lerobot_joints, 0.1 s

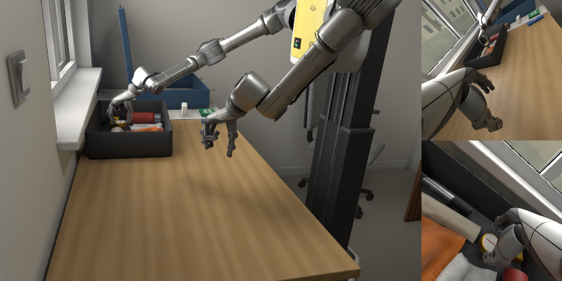R joints 49 35 -61 54 39 -38 46, 816 -320 47, 1 0 -100, 100 -4 1, 43, tips 14 21 134, 26 80 135, 7 82 135, -11 46 61. L joints 77 78 -124 115 2 -2 71, 518 284 152, 0 0 -100, -56 83 0, 69, tips 12 -8 134, 26 -93 135, 7 -94 136, -11 -44 71. Torso joints 833. Base. Camera 789 1218 551, -23 -90 -36, -97 23 5
{"right_j1.pos": 49.1, "right_j2.pos": 34.9, "right_j3.pos": -61.4, "right_j4.pos": 53.7, "right_j5.pos": 38.6, "right_j6.pos": -38.2, "right_j7.pos": 45.8, "right_grip.pos": 42, "right_thumb_x.pos": 13.8, "right_thumb_y.pos": 21.3, "right_thumb_z.pos": 134.0, "right_index_x.pos": 25.8, "right_index_y.pos": 80.0, "right_index_z.pos": 135.4, "right_middle_x.pos": 7.0, "right_middle_y.pos": 81.6, "right_middle_z.pos": 135.1, "right_ring_x.pos": -10.8, "right_ring_y.pos": 46.3, "right_ring_z.pos": 60.5, "left_j1.pos": 76.6, "left_j2.pos": 77.7, "left_j3.pos": -124.1, "left_j4.pos": 114.6, "left_j5.pos": 2.3, "left_j6.pos": -2.3, "left_j7.pos": 70.9, "left_grip.pos": 66, "left_thumb_x.pos": 11.6, "left_thumb_y.pos": -8.3, "left_thumb_z.pos": 134.2, "left_index_x.pos": 26.0, "left_index_y.pos": -93.3, "left_index_z.pos": 135.3, "left_middle_x.pos": 7.3, "left_middle_y.pos": -93.6, "left_middle_z.pos": 135.5, "left_ring_x.pos": -10.8, "left_ring_y.pos": -43.7, "left_ring_z.pos": 71.4, "t1.pos": 832.7, "forward.pos": 0.0, "left.pos": 0.0, "turn_left.pos": 0.0}

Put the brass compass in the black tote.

{"right_j1.pos": 49.0, "right_j2.pos": 34.3, "right_j3.pos": -61.5, "right_j4.pos": 52.7, "right_j5.pos": 38.4, "right_j6.pos": -37.6, "right_j7.pos": 45.7, "right_grip.pos": 28, "right_thumb_x.pos": 12.8, "right_thumb_y.pos": 42.4, "right_thumb_z.pos": 129.0, "right_index_x.pos": 24.5, "right_index_y.pos": 69.5, "right_index_z.pos": 133.6, "right_middle_x.pos": 6.8, "right_middle_y.pos": 70.9, "right_middle_z.pos": 132.2, "right_ring_x.pos": -10.8, "right_ring_y.pos": 45.5, "right_ring_z.pos": 61.2, "left_j1.pos": 76.6, "left_j2.pos": 77.7, "left_j3.pos": -124.1, "left_j4.pos": 114.6, "left_j5.pos": 2.3, "left_j6.pos": -2.3, "left_j7.pos": 70.9, "left_grip.pos": 67, "left_thumb_x.pos": 12.2, "left_thumb_y.pos": -8.6, "left_thumb_z.pos": 134.2, "left_index_x.pos": 26.0, "left_index_y.pos": -93.5, "left_index_z.pos": 135.3, "left_middle_x.pos": 7.2, "left_middle_y.pos": -93.8, "left_middle_z.pos": 135.6, "left_ring_x.pos": -10.8, "left_ring_y.pos": -43.7, "left_ring_z.pos": 71.5, "t1.pos": 832.8, "forward.pos": 0.0, "left.pos": 0.1, "turn_left.pos": 0.0}
